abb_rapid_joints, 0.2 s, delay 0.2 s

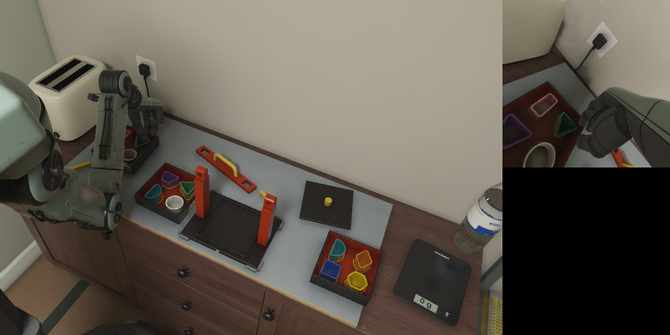R joints -22 22 111 -15 -106 4, 598 169 898, -13 -18 -98, 98 13 -15, 15, tips 20 39 149, 30 73 150, 8 74 150, -13 48 80. Torso joints 588. Base. Camera -177 -501 1798, 64 25 -72, 42 -90 7
MoveAbsJ [-22.1,22.1,110.9,-14.7,-106.3,3.7], vmax, fine, tool0;
g_MoveTo 15.2;
Set_thumb [19.7,39.2,148.6];
Set_index [30.5,73.5,149.9];
Set_middle [8.5,73.6,149.6];
Set_ring [-13.2,48.3,79.6];
Set_torso [587.6];
Set_base [0.0,0.0,0.0];

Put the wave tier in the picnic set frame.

MoveAbsJ [-25.2,30.5,98.5,-16.7,-109.4,8.8], vmax, fine, tool0;
g_MoveTo 16.4;
Set_thumb [19.6,38.4,148.9];
Set_index [30.5,74.1,150.0];
Set_middle [8.7,74.0,149.7];
Set_ring [-13.1,48.3,79.9];
